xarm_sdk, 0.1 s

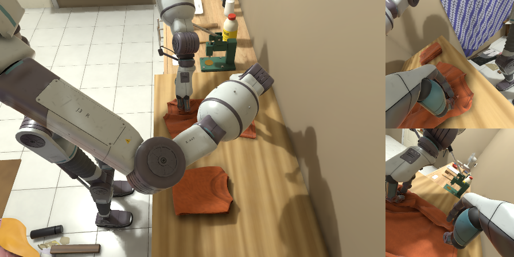R 659 29 84, 0 1 -100, -1 100 1, 30, tips 21 33 153, 30 83 154, 5 83 154. L 452 78 30, 0 7 -100, 0 100 7, 4, tips 23 -48 150, 30 -70 152, 6 -75 153. Base. Camera 437 -731 922, 4 60 -80, 100 -7 0
right.set_servo_cartesian([658.9, 28.8, 83.9, 179.6, 0.0, -179.6])
right.set_gripper_position(211)
right.move_thumb(21.1, 33.3, 153.0)
right.move_index(29.9, 83.5, 154.4)
right.move_middle(5.5, 82.9, 154.3)
left.set_servo_cartesian([451.7, 78.3, 30.1, 175.7, 0.2, 179.7])
left.set_gripper_position(29)
left.move_thumb(22.5, -48.0, 149.9)
left.move_index(29.5, -70.0, 152.0)
left.move_middle(5.7, -74.8, 152.7)
base.move(0.0, 0.0, 0.0)

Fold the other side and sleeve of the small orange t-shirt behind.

right.set_servo_cartesian([659.2, 28.6, 83.8, 179.6, 0.0, -179.6])
right.move_thumb(21.3, 33.0, 153.1)
right.move_index(29.8, 83.6, 154.3)
right.move_middle(5.5, 83.0, 154.2)
left.set_servo_cartesian([452.3, 79.2, 27.1, 182.3, 0.0, 179.7])
left.set_gripper_position(40)
left.move_thumb(22.5, -46.0, 150.9)
left.move_index(29.5, -70.5, 152.7)
left.move_middle(5.7, -74.2, 152.2)
base.move(0.1, 0.0, 0.0)
